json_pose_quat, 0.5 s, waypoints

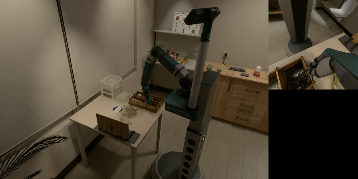R 417 -89 99, 6 -50 -86, -51 73 -46, 0, tips 14 42 124, 24 47 125, 4 48 125. Base. Camera -329 1239 1151, 50 -70 -51, -82 -58 0
{"arm": {"position": [0.417, -0.089, 0.099], "rotation": [0.042, 0.262, -0.929, 0.258], "gripper": 0.000, "thumb": [0.014, 0.042, 0.124], "index": [0.024, 0.047, 0.125], "middle": [0.004, 0.048, 0.125]}, "base": [0.000, 0.000, 0.000]}

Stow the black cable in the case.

{"arm": {"position": [0.417, -0.089, 0.109], "rotation": [0.040, 0.265, -0.928, 0.258], "thumb": [0.017, 0.061, 0.116], "index": [0.021, 0.039, 0.121], "middle": [0.005, 0.039, 0.121]}}
